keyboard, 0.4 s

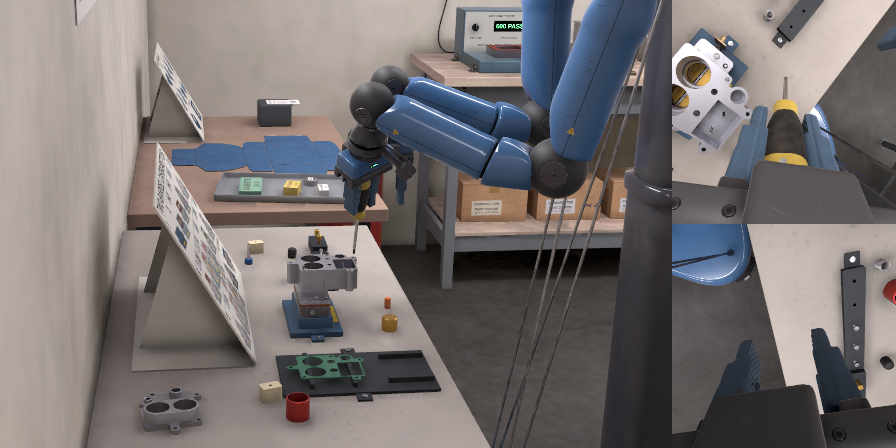R 111 568 2012, 0 100 -1, -99 0 -14, 46. L 53 530 1843, -6 89 46, 77 -25 59, 29. Base. Camera 746, 1 30 96, 100 -2 0

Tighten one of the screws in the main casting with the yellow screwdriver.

R> f1 w2 i1 L> a18 w3 k3 q40 l18 x29
